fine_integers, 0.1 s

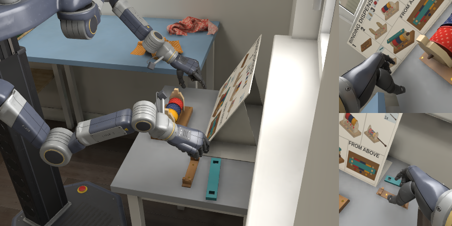R 573 116 82, -7 37 -93, 94 33 6, 35, tips 15 13 124, 15 81 126, 6 44 74, -10 40 66, -21 39 60. L 378 477 66, 21 22 -95, -97 -4 -22, 55, tips 15 1 124, 15 -95 126, 6 -43 74, -10 -41 66, -21 -39 60. Base. Camera 1034 -723 895, -45 69 -57, 86 51 -5
57303,11589,8206,-16311,-23239,-3805,3483,1523,1254,12412,1521,8075,12558,595,4399,7426,-967,3997,6586,-2141,3898,5953,37761,47668,6608,-20640,19426,-2,5462,1506,81,12433,1485,-9457,12556,612,-4304,7411,-1000,-4056,6565,-2107,-3879,5965,0,0,0

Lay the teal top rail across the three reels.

62141,10484,6937,-16009,-22920,-3510,3490,1529,1250,12413,1538,8100,12557,593,4397,7432,-969,4000,6562,-2125,3899,5891,37751,47670,6607,-20643,19447,-4,5506,1505,91,12436,1488,-9473,12554,614,-4310,7361,-1004,-4054,6550,-2109,-3891,5907,-7,12,2
